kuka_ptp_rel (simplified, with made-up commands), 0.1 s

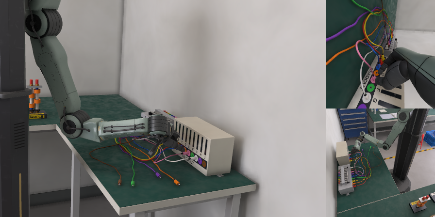R joints 72 16 89 62 -93 -141, 445 -440 74, 71 -39 -59, 48 88 0, 2, tips 19 43 148, 21 73 150, 9 55 76, -13 52 67. Torso joints 640. Base. Camera -918 -1265 663, 80 54 -26, 58 -81 8

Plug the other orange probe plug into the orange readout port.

PTP_REL {A1 0.95, A2 -2.63, A3 3.89, A4 -1.16, A5 3.36, A6 3.23}
GRIP(6.6)
SET_middle({middle_x -0.5, middle_y 0.2, middle_z 3.4})
SET_ring({ring_x 0.0, ring_y -1.2, ring_z 2.9})
